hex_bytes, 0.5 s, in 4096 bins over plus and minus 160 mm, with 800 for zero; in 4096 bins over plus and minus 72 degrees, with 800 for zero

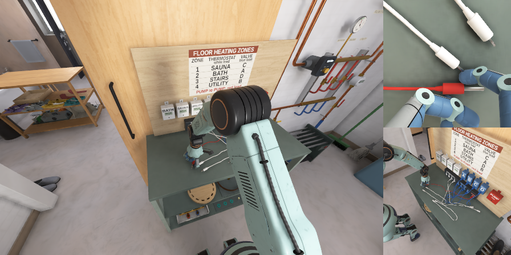R 17 678 449, -2 100 -3, -71 -4 -70, 38, tips 0 28 102, 24 13 140, -22 12 139. Base. Camera 685, 0 66 75, 100 0 0

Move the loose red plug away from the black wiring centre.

801808789800800800B178008008007EF7E78097F97E680F800800800
